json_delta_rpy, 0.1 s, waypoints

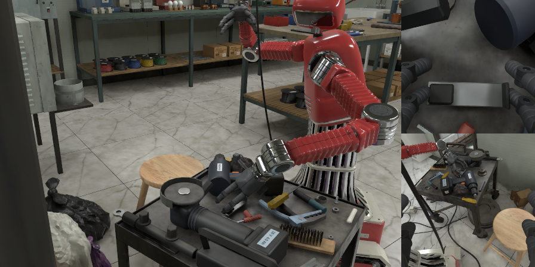R 465 -32 1041, 0 89 -45, 99 -5 -12, 126, tips 18 -74 147, 18 74 147, -18 74 147, -18 -74 147. L 401 659 605, 51 -30 -81, -50 -87 0, 80, tips 18 48 146, 18 -48 147, -18 -52 146, -18 52 146. Camera 329 1660 1236, 16 -91 -38, -98 -18 1

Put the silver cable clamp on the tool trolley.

{"right": {"position": {"x": 0.1, "y": -0.4, "z": 0.3}, "rotation": {"roll": 0.2, "pitch": 0.0, "yaw": -0.1}}, "left": {"position": {"x": -0.3, "y": -0.2, "z": -12.9}, "rotation": {"roll": 0.2, "pitch": 0.0, "yaw": 0.1}, "thumb": {"thumb_x": 0.0, "thumb_y": 0.3, "thumb_z": -0.3}, "index": {"index_x": 0.0, "index_y": 0.0, "index_z": -0.2}, "middle": {"middle_x": 0.0, "middle_y": 43.5, "middle_z": -7.0}, "ring": {"ring_x": 0.0, "ring_y": -43.4, "ring_z": -7.0}}}
